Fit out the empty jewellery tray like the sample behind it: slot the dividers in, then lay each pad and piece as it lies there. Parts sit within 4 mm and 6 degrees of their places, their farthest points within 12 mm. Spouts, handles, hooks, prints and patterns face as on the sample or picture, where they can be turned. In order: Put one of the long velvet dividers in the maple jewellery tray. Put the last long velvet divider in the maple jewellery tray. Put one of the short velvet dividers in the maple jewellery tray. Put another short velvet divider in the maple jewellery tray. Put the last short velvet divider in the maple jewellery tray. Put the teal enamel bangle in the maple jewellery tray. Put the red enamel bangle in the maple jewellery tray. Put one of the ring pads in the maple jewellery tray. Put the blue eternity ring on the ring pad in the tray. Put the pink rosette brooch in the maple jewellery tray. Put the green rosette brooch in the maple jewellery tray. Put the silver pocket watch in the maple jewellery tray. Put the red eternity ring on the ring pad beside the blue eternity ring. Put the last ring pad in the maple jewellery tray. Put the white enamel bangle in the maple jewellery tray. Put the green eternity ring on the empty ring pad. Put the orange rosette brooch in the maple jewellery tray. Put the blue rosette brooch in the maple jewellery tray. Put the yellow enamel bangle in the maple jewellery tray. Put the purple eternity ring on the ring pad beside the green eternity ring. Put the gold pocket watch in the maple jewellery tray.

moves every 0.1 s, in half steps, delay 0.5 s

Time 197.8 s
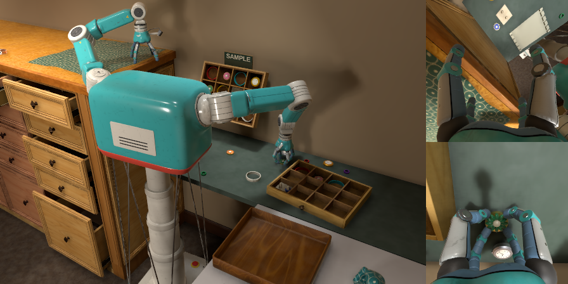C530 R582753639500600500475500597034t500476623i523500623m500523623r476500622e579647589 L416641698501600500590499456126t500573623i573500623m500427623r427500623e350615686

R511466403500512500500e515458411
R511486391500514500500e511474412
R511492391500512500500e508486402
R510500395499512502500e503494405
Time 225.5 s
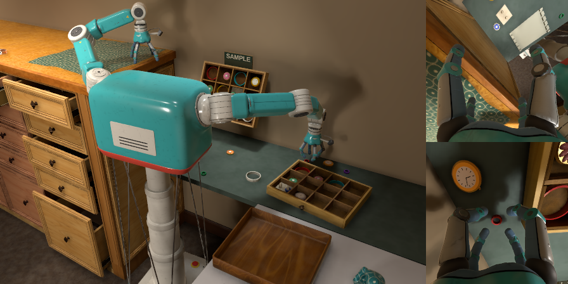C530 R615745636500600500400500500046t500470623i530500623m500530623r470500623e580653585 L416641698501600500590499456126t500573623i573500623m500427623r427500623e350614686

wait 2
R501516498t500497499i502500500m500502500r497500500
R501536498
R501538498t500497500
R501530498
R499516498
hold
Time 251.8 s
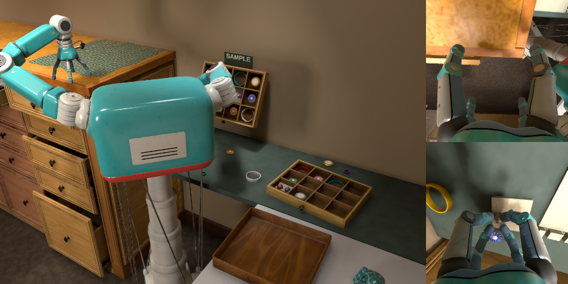C530 R453747698511597521405517472017t500484621i515500621m500514621r485500621e505655670 L349641639501600500597499525126t500573623i573500623m500427623r427500623e307614586

R501480498
R500464500
R499462504
R498468508
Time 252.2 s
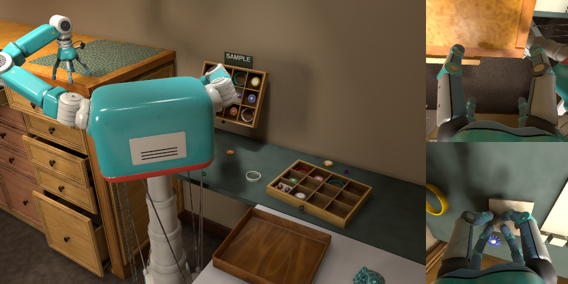C530 R453749698511597521406517471024t500481623i519500623m500519623r481500623e504656670 L349641639501600500597499525126t500573623i573500623m500427623r427500623e307614586

R500482506
R499492502
R500496500
hold
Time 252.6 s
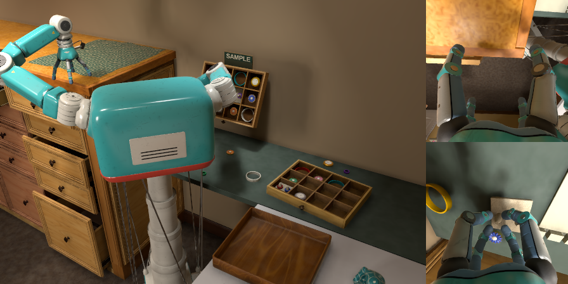C530 R453745698511597521406517472025t500481623i520500623m500519623r481500623e506653670 L349641639501600500597499525126t500573623i573500623m500427623r427500623e307614586

hold
hold
hold
R502514494
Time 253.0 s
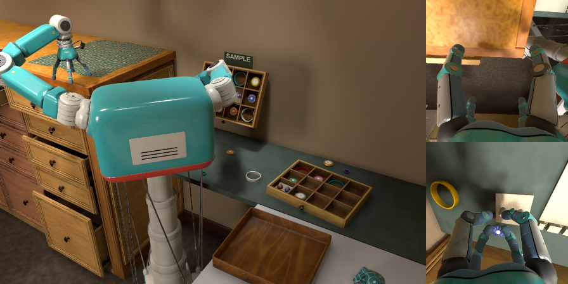C530 R453742699511597521406517472025t500481623i520500623m500519623r481500623e506652670 L349641639501600500597499525126t500573623i573500623m500427623r427500623e307614586

R503530488
R503534490e490518497
R501526496
R499512498
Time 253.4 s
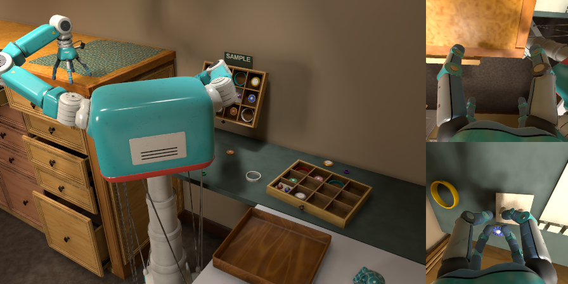C530 R453742699511597521406517472025t500481623i520500623m500519623r481500623e506652670 L349641639501600500597499525126t500573623i573500623m500427623r427500623e307614586

hold
hold
Rt500504500i495500500m500495500r505500500
Rt500505500r506500500
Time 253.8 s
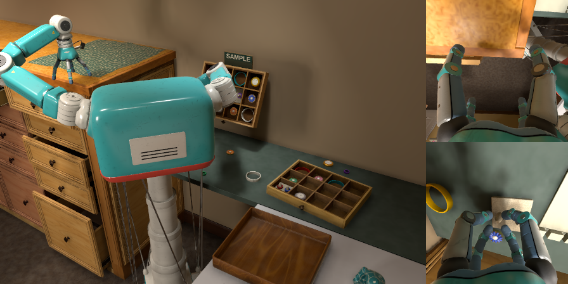C530 R453748698511597521406517471025t500481623i520500623m500519623r481500623e504655670 L349641639501600500597499525126t500573623i573500623m500427623r427500623e307614586

Rt500505500i494500500m500494500r506500500
Rt500505500i494500500m500494500r506500500
Rt500505500i494500500m500494500r506500500
Rt500505500i494500499m500494499r506500499
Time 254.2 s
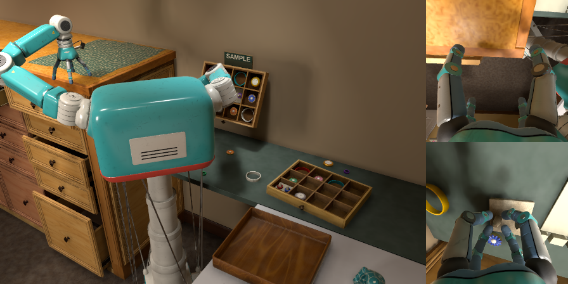C530 R453749698511597521406517471025t500481623i520500623m500519623r481500623e504656670 L349641639501600500597499525126t500573623i573500623m500427623r427500623e307614586

Rt500503498i495500497m500495497r506500497
Rt500509494i486500491m500486491r515500491
Rt500515490i478500485m500478485r523500485
Rt500516490i475500484m500476484r524500483
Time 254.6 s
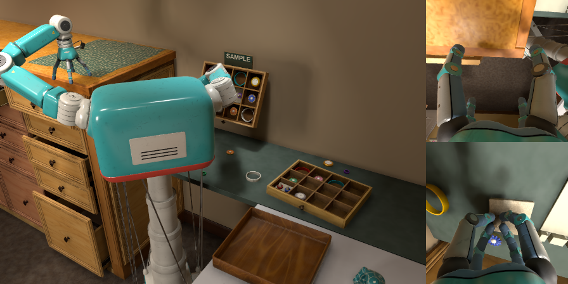C530 R453749698511597521406517472012t500487623i513500624m500513624r487500624e504656670 L349641639501600500597499525126t500573623i573500623m500427623r427500623e307614586

Ri476500484
hold
hold
R501480498r523500484
R502460499
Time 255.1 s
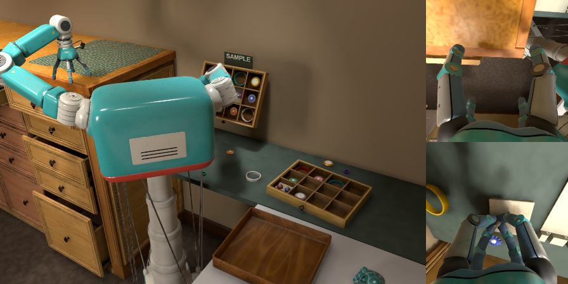C530 R453749698511597521406517472008t500490622i511500623m500511623r490500623e504656670 L349641639501600500597499525126t500573623i573500623m500427623r427500623e307614586

R503438497
R507426490
R525434465
R543454438501502498500
R554474422e551466498
R555488418500500500500e548478493
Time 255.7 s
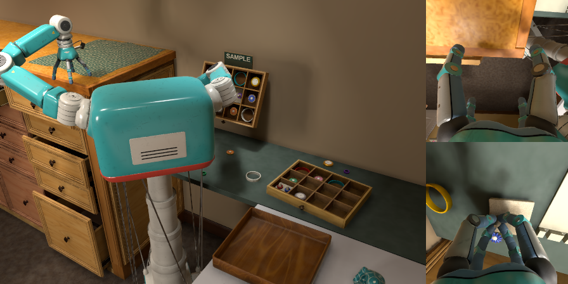C530 R454744698511597521406517471008t500490622i511500623m500511623r490500623e506651670 L349641639501600500597499525126t500573623i573500623m500427623r427500623e307614586

R549496425e542488493
R544498436
R532498453
R522498467
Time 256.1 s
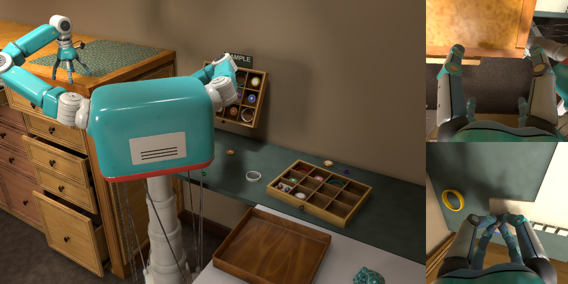C530 R460732689511597522405517472008t500490622i511500623m500511623r490500623e516642670 L349641639501600500597499525126t500573623i573500623m500427623r427500623e307614586

R511498482
hold
hold
hold
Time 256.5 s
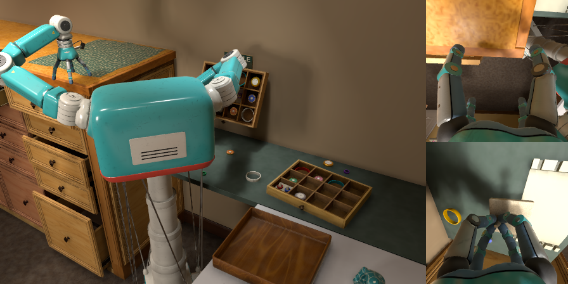C530 R470731674511597522405517472008t500490622i511500623m500511623r490500623e524640669 L349641639501600500597499525126t500573623i573500623m500427623r427500623e307614586

B500500497
B500500490
B499500477
R503496497 B498500464
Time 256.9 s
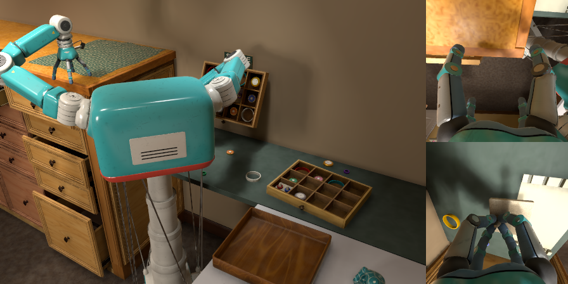C530 R472732671511597522405517472008t500490622i511500623m500511623r490500623e525640669 L349641639501600500597499525126t500573623i573500623m500427623r427500623e307614586

L503496497 B498498454
B498497446
L501500504 B498495438
R502498501 B498494430
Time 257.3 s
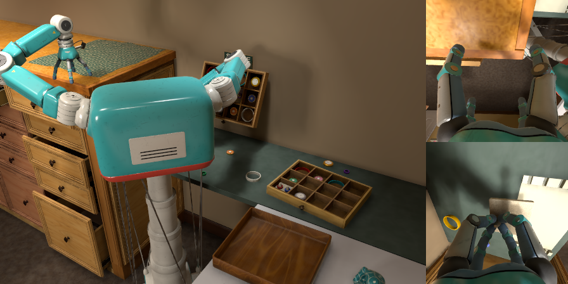C530 R474732670512597521405517475008t500490622i511500623m500511623r490500623e528640666 L351641641501600500597499522126t500573623i573500623m500427623r427500623e307614590

B498492426
B497490423
L502498501 B496487423
R500498500 B496485423
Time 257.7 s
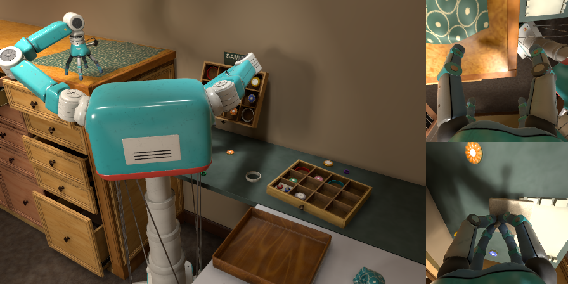C530 R489732662515597519402517490008t500490622i511500623m500511623r490500623e541640651 L363641653501600500600499507126t500573623i573500623m500427623r427500623e311614609

B496482426
B496480432
B496477439
B496475449
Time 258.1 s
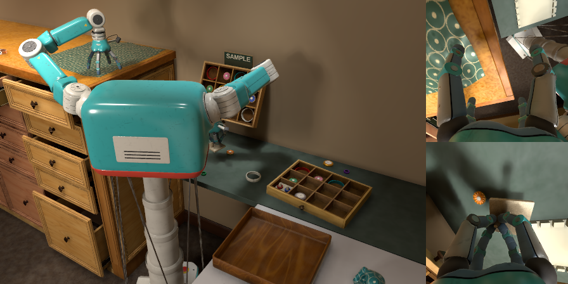C530 R505731651518597516402517509008t500490622i511500623m500511623r490500623e553640633 L379641667501600500599499488126t500573623i573500623m500427623r427500623e319614630

B495472460
B495470469
B495469475
B496468489
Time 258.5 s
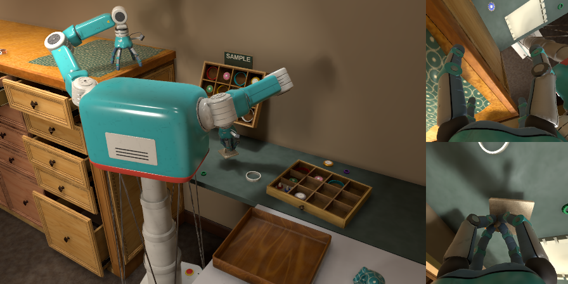C530 R522732633521597511407517532008t500490622i511500623m500511623r490500623e565640601 L404641679501600500593499464126t500573623i573500623m500427623r427500623e339614662

R498498501 L497496497
L495496496
hold
hold
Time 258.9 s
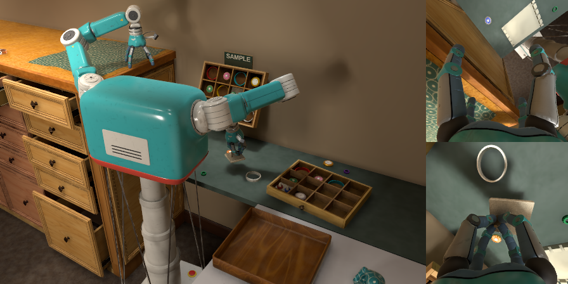C530 R528732626522597509411517542008t500490622i511500623m500511623r490500623e567640589 L415641683501600500589499455126t500573623i573500623m500427623r427500623e348614672

hold
hold
Rm501478486
hold
